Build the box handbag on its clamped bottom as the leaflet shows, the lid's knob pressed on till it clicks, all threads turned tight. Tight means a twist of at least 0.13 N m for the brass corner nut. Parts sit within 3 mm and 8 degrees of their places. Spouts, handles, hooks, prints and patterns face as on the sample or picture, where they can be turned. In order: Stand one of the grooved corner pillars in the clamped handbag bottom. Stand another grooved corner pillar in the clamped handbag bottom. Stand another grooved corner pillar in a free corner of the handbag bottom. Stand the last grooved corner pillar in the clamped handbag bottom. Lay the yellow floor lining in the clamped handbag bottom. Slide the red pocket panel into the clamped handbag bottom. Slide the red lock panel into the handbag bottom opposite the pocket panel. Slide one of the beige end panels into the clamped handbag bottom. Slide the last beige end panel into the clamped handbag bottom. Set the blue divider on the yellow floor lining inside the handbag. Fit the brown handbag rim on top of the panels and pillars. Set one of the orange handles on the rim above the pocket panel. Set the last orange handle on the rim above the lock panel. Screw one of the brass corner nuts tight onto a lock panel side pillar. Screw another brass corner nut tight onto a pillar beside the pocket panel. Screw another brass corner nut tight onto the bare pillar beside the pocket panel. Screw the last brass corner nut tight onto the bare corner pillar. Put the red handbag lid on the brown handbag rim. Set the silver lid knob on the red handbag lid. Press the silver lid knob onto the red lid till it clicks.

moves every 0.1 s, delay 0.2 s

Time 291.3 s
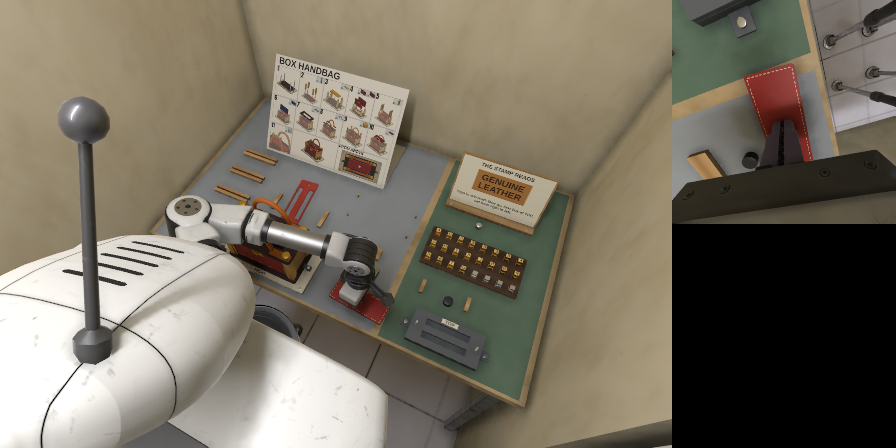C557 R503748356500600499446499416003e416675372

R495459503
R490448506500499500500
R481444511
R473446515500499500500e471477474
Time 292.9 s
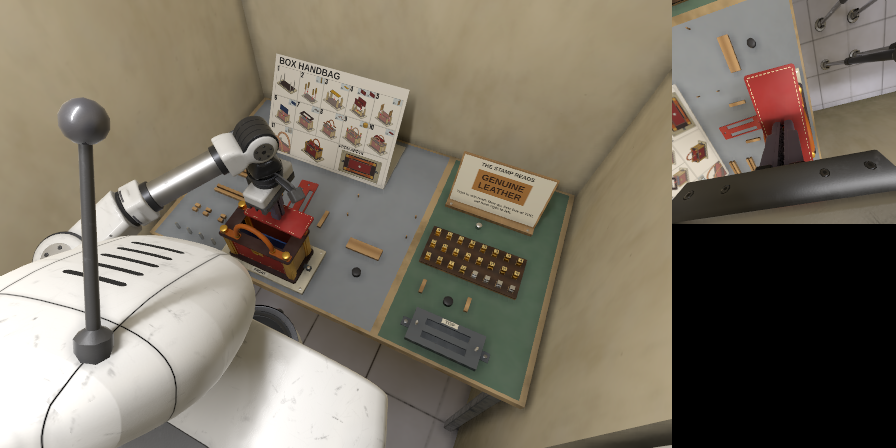C557 R454685385500600499453499412003e384643330

R482538511501499501500
R491552506
R497555502
R499549501
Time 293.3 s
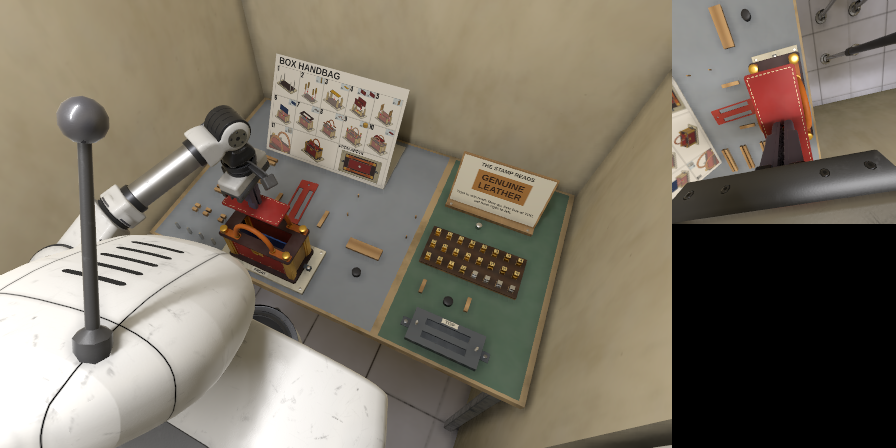C557 R444694391500600499454499411003e381652328

R500536500
R500524500
R500512500
hold
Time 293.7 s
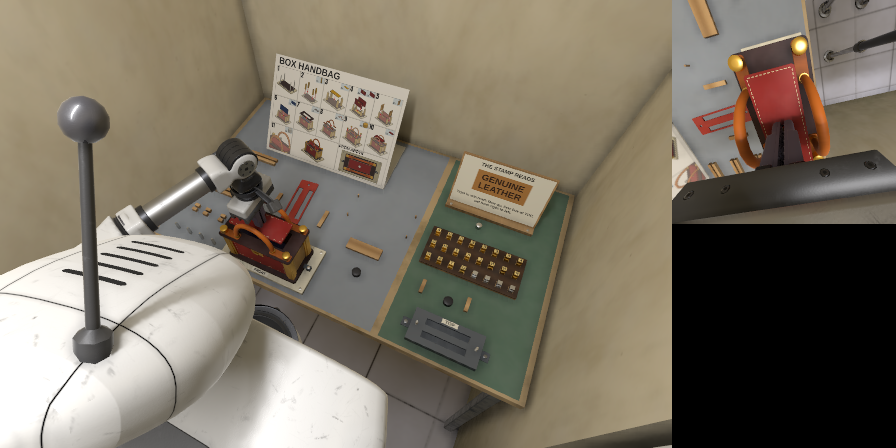C557 R443711392500600500454500411003e380659328

hold
hold
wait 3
R500503499499500500500
R501508499
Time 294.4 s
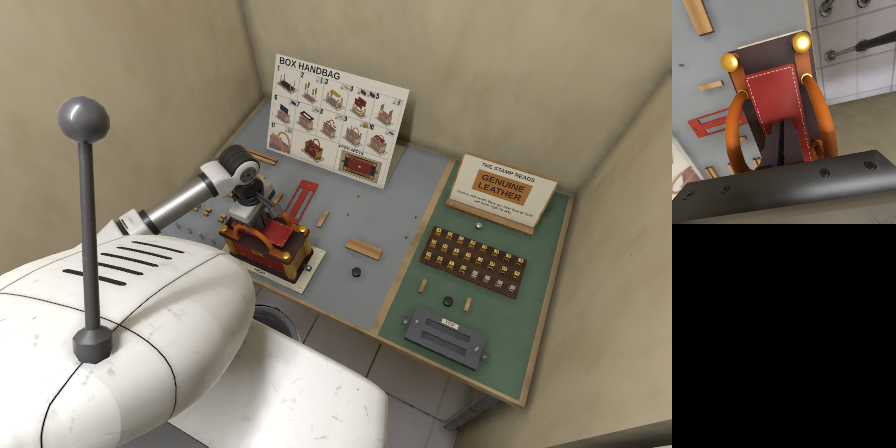C557 R443714392500600500454500411003e380660328

R501510499
R501509500
R500506500
hold
